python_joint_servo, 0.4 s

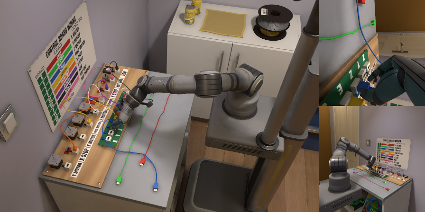R joints -61 60 -61 106 -53 -66 14, 557 205 910, 64 7 -76, -2 100 7, 11, tips 13 23 104, 13 56 106, 5 38 53. Torso joints 572. Base. Camera 163 991 1960, 17 -65 -74, -97 -25 0
arm.servo_j([-1.059, 1.039, -1.057, 1.853, -0.922, -1.157, 0.241])
arm.gripper.move(0.011)
arm.move_thumb(0.013, 0.023, 0.104)
arm.move_index(0.013, 0.056, 0.106)
arm.move_middle(0.005, 0.038, 0.053)
torso.move(0.572)
base.move(0.000, 0.000, 0.000)

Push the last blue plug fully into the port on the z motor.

arm.servo_j([-1.216, 0.810, -1.165, 1.967, -1.102, -1.087, 0.590])
arm.gripper.move(0.016)
arm.move_thumb(0.013, 0.020, 0.105)
arm.move_index(0.013, 0.060, 0.106)
arm.move_middle(0.005, 0.037, 0.061)
